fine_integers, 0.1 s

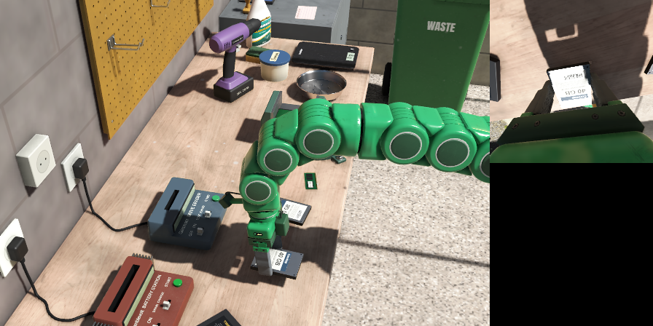R 649 495 50, -11 -5 -99, 38 -93 0, 69. Camera 102 1218 984, 52 -61 -60, -77 -64 -1
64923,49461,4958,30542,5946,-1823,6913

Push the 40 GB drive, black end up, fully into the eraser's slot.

67183,49469,8531,30751,5989,-801,5945
